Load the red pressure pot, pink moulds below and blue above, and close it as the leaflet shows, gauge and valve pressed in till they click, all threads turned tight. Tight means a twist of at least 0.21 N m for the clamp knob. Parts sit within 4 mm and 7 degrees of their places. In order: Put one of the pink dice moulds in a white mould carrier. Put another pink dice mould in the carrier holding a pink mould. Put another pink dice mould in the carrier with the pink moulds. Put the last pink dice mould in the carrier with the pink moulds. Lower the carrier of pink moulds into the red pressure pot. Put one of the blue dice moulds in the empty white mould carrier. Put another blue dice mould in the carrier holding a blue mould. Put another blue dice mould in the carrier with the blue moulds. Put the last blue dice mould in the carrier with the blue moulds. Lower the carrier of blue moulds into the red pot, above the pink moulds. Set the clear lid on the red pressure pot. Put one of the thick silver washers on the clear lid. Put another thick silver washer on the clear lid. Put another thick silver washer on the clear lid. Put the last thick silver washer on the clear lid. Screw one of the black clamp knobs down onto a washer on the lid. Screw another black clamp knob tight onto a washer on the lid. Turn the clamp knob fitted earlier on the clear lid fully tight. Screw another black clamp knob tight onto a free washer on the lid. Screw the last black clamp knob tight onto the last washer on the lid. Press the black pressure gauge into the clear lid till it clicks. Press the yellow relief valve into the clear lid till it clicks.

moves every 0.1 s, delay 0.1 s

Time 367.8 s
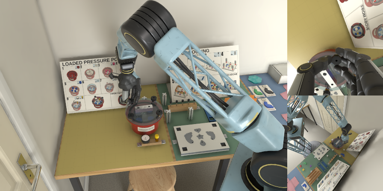C539 R470709495500600500545500589023t500480674i530509674m500527679r470507674e498571407

R499499502500548500500i500499500m500477493r500499500
R499499502500548500500
R500499502500547500500
R500499502500547500500
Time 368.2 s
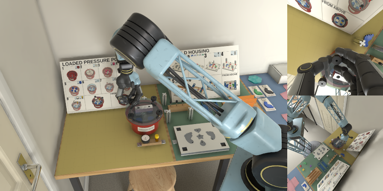C539 R469709496500600500595500531023t500480674i530509674m500527679r470507674e489578400

R500499502500547500500e485516489
R501499502500547500500
R501499501500546500500
R501499501500545500500
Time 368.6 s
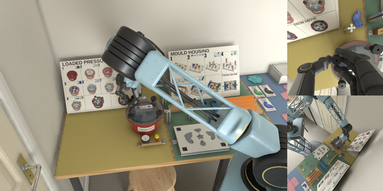C539 R469709497500600500593500464023t500480674i530508674m500527679r470507674e483585396

R501499501500544500500e488515490
R501499500500531500500
Rt500518493m500475492
hold
